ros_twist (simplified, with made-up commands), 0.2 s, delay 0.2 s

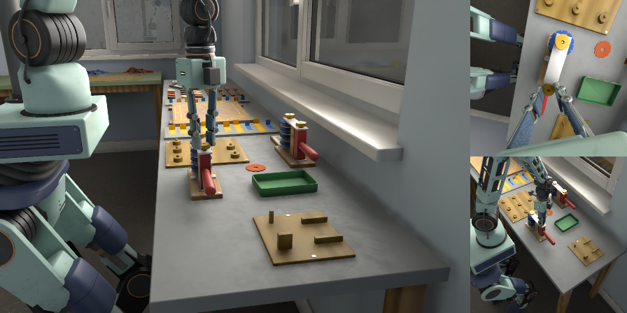R 332 7 133, 0 0 -100, 86 51 0, 27. Base. Camera 268 -857 384, 15 93 -33, 99 -16 -1

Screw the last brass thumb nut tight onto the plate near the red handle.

twist: {linear: {x: 0.000, y: 0.000, z: 0.000}, angular: {x: -0.04, y: 0.01, z: -1.97}}
gripper: {position: 0.018}
cmd_vel: {linear: {x: 0.000, y: 0.000}, angular: {z: 0.00}}
